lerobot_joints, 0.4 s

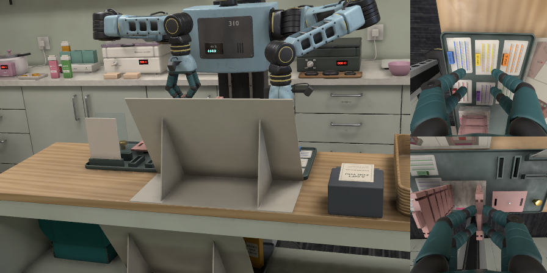R joints 100 28 -92 105 -81 91 -14, 423 -53 189, 0 -1 -100, 0 -100 1, 5, tips 19 -9 130, 19 12 131, -19 12 130, -19 -9 130. L joints 113 58 -123 113 -84 73 52, 436 247 101, 0 0 -100, 100 1 0, 43, tips 19 29 131, 19 -30 131, -19 -29 131, -19 30 131. Torso joints 731. Base. Camera 1896 513 555, -90 -31 -30, -30 95 -7
{"right_j1.pos": 100.3, "right_j2.pos": 28.3, "right_j3.pos": -92.1, "right_j4.pos": 104.7, "right_j5.pos": -80.5, "right_j6.pos": 90.8, "right_j7.pos": -13.6, "right_grip.pos": 4, "right_thumb_x.pos": 18.7, "right_thumb_y.pos": -9.1, "right_thumb_z.pos": 129.9, "right_index_x.pos": 18.6, "right_index_y.pos": 11.9, "right_index_z.pos": 130.6, "right_middle_x.pos": -18.6, "right_middle_y.pos": 11.8, "right_middle_z.pos": 130.5, "right_ring_x.pos": -18.6, "right_ring_y.pos": -9.2, "right_ring_z.pos": 130.2, "left_j1.pos": 112.5, "left_j2.pos": 58.1, "left_j3.pos": -122.8, "left_j4.pos": 113.4, "left_j5.pos": -84.3, "left_j6.pos": 73.3, "left_j7.pos": 51.8, "left_grip.pos": 38, "left_thumb_x.pos": 18.6, "left_thumb_y.pos": 29.3, "left_thumb_z.pos": 131.2, "left_index_x.pos": 18.6, "left_index_y.pos": -29.6, "left_index_z.pos": 131.4, "left_middle_x.pos": -18.6, "left_middle_y.pos": -29.3, "left_middle_z.pos": 131.1, "left_ring_x.pos": -18.6, "left_ring_y.pos": 29.5, "left_ring_z.pos": 131.1, "t1.pos": 731.0, "forward.pos": 0.0, "left.pos": 0.0, "turn_left.pos": 0.0}

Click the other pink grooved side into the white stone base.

{"right_j1.pos": 100.0, "right_j2.pos": 28.3, "right_j3.pos": -92.5, "right_j4.pos": 105.2, "right_j5.pos": -81.4, "right_j6.pos": 90.2, "right_j7.pos": -13.2, "right_grip.pos": 0, "right_thumb_x.pos": 18.6, "right_thumb_y.pos": 20.0, "right_thumb_z.pos": 110.9, "right_index_x.pos": 18.6, "right_index_y.pos": -30.2, "right_index_z.pos": 97.2, "right_middle_x.pos": -18.6, "right_middle_y.pos": -29.7, "right_middle_z.pos": 97.8, "right_ring_x.pos": -18.6, "right_ring_y.pos": 29.7, "right_ring_z.pos": 97.9, "left_j1.pos": 112.5, "left_j2.pos": 58.1, "left_j3.pos": -122.8, "left_j4.pos": 113.4, "left_j5.pos": -84.3, "left_j6.pos": 73.3, "left_j7.pos": 51.8, "left_grip.pos": 39, "left_thumb_x.pos": 18.6, "left_thumb_y.pos": 29.1, "left_thumb_z.pos": 131.1, "left_index_x.pos": 18.6, "left_index_y.pos": -29.7, "left_index_z.pos": 131.3, "left_middle_x.pos": -18.6, "left_middle_y.pos": -29.3, "left_middle_z.pos": 131.1, "left_ring_x.pos": -18.6, "left_ring_y.pos": 29.6, "left_ring_z.pos": 131.1, "t1.pos": 731.0, "forward.pos": -0.2, "left.pos": 0.0, "turn_left.pos": 0.0}
